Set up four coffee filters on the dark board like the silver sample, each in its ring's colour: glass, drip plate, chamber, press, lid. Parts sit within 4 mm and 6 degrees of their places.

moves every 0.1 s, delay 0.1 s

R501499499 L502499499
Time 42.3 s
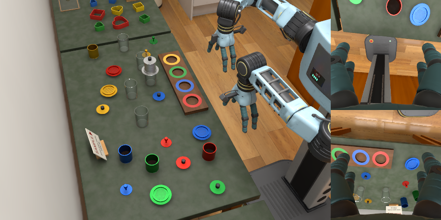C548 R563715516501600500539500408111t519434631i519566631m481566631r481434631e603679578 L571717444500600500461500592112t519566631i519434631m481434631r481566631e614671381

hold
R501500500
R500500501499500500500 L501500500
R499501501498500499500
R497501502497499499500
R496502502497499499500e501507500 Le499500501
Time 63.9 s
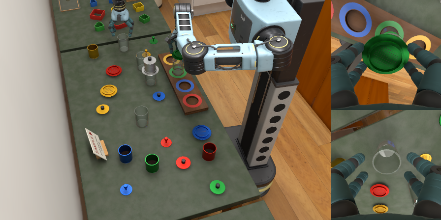C548 R453751612500600500600500496066t518459631i519541631m481542631r481459631e525680633 L525745562500600499435501576067t519541631i519458631m481458631r481541631e535689486

hold
L501501501
hold
hold
hold
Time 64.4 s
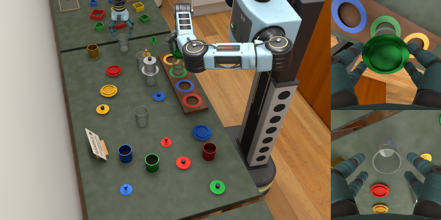C548 R452751611500600500600500496066t518459631i519541631m481542631r481459631e525680633 L525746564500600500434500575067t519541631i519458631m481458631r481541631e535689487

hold
L501499498
R502498498 L501500497
R502498497 L501500496
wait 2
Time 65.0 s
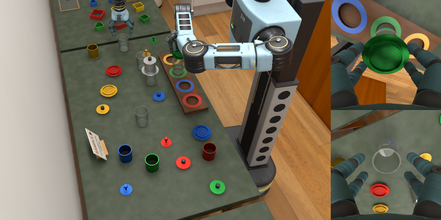C548 R453750611500600500600500495066t518459631i519541631m481542631r481459631e525680633 L525746563500600500434500575067t519541631i519458631m481458631r481541631e535690487

hold
R502500499t500502500i500499500m500499500r500501500 L501500499
R502510499t500505500i500495500m500495500r500505500 L497502495
R502520499t500505500 L493504492
R502524498t500505500i500495500m500495500r500505500 L493507492
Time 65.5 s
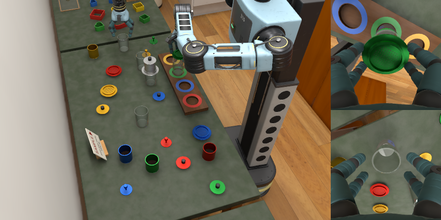C548 R453752611500600500600500496060t518462631i519539631m481539631r481461631e525681632 L524747562500600500434500575067t519541631i519458631m481458631r481541631e535690486

R502521499t500505500i500495500m500495500r500505500 L496510495
R502515499t500505500i500495500m500495500r500505500 L499512498
R502508499t500505500i500495500m500495500r500505500 L501512499
R502504499t500505500i500495500m500495500r500505500 L501510499
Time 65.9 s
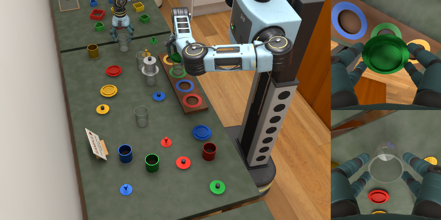C548 R453759611500600500600500496049t518468631i519533631m481534631r481467631e525684631 L523750561500600500434500575067t519541631i519458631m481458631r481541631e535691485

Rt500505500i500495500m500495500r500505500 L501507499500500501500
Rt500502500i500495500m500495500r500505500 L501504499
Rt500499500i500499500m500499500r500502500
Rt500503500i500494499m500494499r500505499
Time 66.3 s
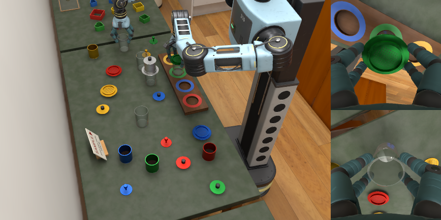C548 R453760611500600500600500496042t518471631i519530631m481530631r481471632e524684631 L523752561500600500434500575067t519541631i519458631m481458631r481541631e536692485

Rt500505499i500493498m500493498r500507498 L501500499
hold
hold
R502492499t500507499i500488498m500488498r500512498 L501500499t500498500i500503500m500503500r500496500
R504484498500499500500t500511497i500481495m500481495r500518495e500491502 Lt500501500i500499500m500500501r500501500
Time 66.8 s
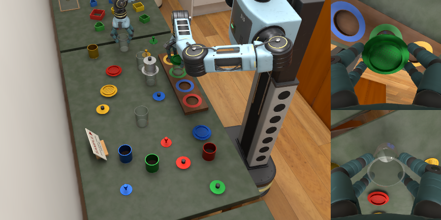C548 R453760611500600500600500496039t518473631i519529631m481529631r481472631e525684631 L523753561500600500434500575067t519541631i519458631m481458631r481541631e536692485

R508475496t500513497i500480495m500480495r500520495 Lt500502500i500498500m500498500r500502500
R514470494 L502498499t500504500i500496500m500496500r500504500
R521470491500499500500 L502494499t500506500i500495500m500494500r500506500
R527474489m500480495 L501489498i500496500m500495500
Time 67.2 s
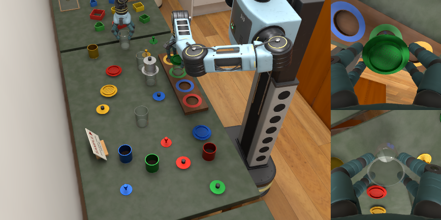C548 R456751609499600500600501497037t519474631i519528631m481528631r481473631e527679635 L523752561500600500434500575075t519546631i519454631m481454631r481545631e535692485

R532479487500498500500 L500481494t500502500m500497500r500503500
R535484485 L499476487500499500500
R536488484500498499500 L495474471500497500500
R537491484 L491477456500494500500
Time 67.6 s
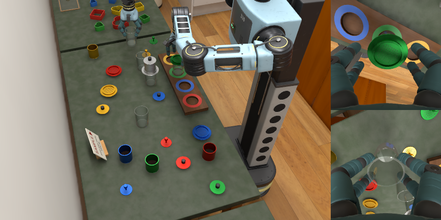C548 R467746605499600500600501498037t519474631i519528631m481528631r481473631e533677642 L522746557500600500433500574079t519548631i519452631m481452631r481548631e534689481

R537493484 L486483444500492500500
R537495484500499499500 L483489439500492500500
R537496484499498499500 L481494438500492499500
R538497484 L478497439499492499500
